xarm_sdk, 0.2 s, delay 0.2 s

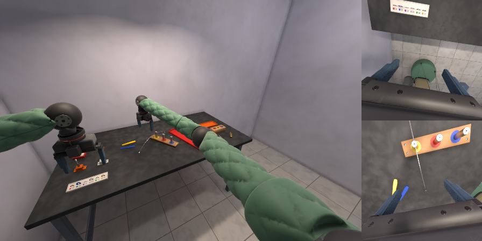R 1026 -86 177, 0 0 -100, -75 -66 0, 110. L 616 180 278, 0 0 -100, 0 -100 0, 110. Camera 152 -31 647, 83 -33 -44, -37 -93 1
right.set_servo_cartesian([1026.1, -85.5, 177.5, 179.9, -0.1, -48.9])
right.set_gripper_position(850)
left.set_servo_cartesian([615.6, 180.3, 277.6, -180.0, 0.1, 0.0])
left.set_gripper_position(850)

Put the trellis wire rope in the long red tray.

right.set_servo_cartesian([1052.6, -119.5, 126.1, 180.0, 0.1, -49.6])
right.set_gripper_position(494)
left.set_servo_cartesian([615.8, 180.2, 277.5, -179.9, 0.1, 0.0])
